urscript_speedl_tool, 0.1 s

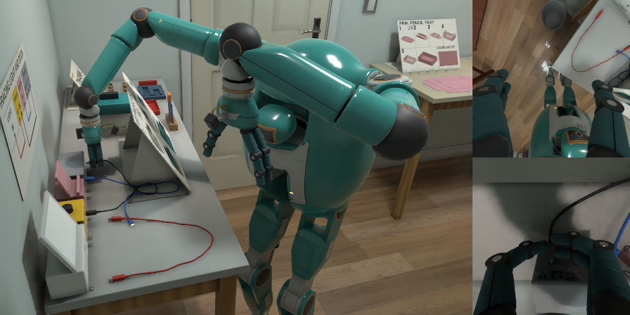R -435 727 1173, 1 100 0, 35 -1 -94, 4, tips 0 -12 129, 12 7 129, -12 10 130. L 13 423 698, 0 100 0, -76 0 66, 126, tips 0 75 145, 12 -74 147, -12 -74 147. Base. Camera 757, 2 51 86, 100 -4 0

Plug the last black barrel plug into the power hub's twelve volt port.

speedl(in_tool([-0.014, -0.001, 0.003, 0.00, 0.00, 0.00]), a=5) # right
rq_move(255) # right
set_thumb([0.000, 0.000, 0.000]) # right
set_index([0.000, 0.000, 0.000]) # right
set_middle([0.000, 0.000, 0.000]) # right
speedl(in_tool([0.000, 0.000, 0.000, 0.00, 0.00, 0.00]), a=5) # left
rq_move(0) # left
set_thumb([0.000, 0.000, 0.000]) # left
set_index([0.000, 0.000, 0.000]) # left
set_middle([0.000, 0.000, 0.000]) # left
set_base([0.000, 0.000, 0.00])
